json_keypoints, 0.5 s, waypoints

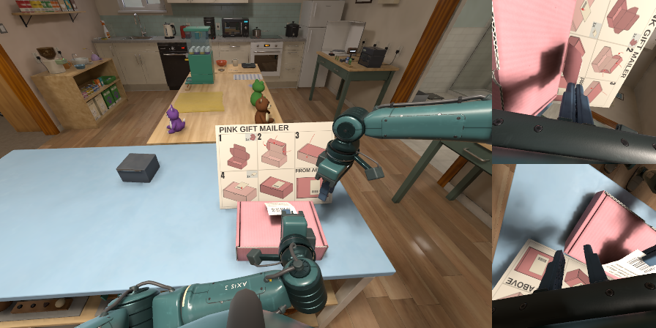R 490 -224 180, 0 0 -100, -71 71 0, 30. L 433 -107 155, 93 -6 -37, 37 2 93, 0. Base. Head 0 39. Camera 115 0 584, 78 0 -63, 0 -100 0
{"right": {"points": [490.2, -224.1, 299.8, 508.1, -242.2, 179.9, 472.4, -206.7, 179.8]}, "left": {"points": [321.9, -99.9, 199.5, 436.8, -106.7, 164.1, 429.2, -107.1, 145.3]}, "base": [0.0, 0.0, 0.000], "head": [-0.001, 0.679]}

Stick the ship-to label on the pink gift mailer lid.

{"right": {"points": [490.2, -224.0, 299.9, 508.2, -242.0, 179.9, 472.5, -206.5, 179.8]}, "left": {"points": [320.7, -103.6, 198.0, 435.5, -110.9, 162.4, 428.0, -111.3, 143.8]}}
